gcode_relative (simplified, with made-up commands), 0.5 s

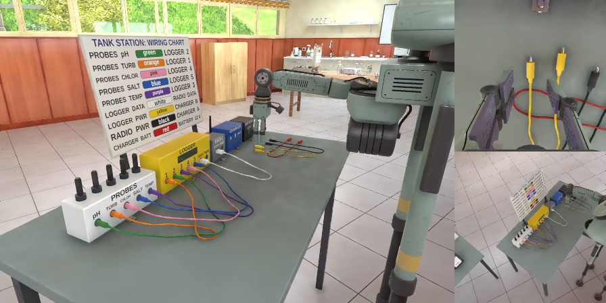R 637 -287 62, 1 0 -100, 12 -99 0, 45. Base. Camera 199 833 436, 44 -83 -34, -88 -47 0

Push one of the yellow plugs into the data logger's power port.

G91 G1 X0.2 Y0.2 Z-39.5 A0.0 B0.0 C0.0 S29.9
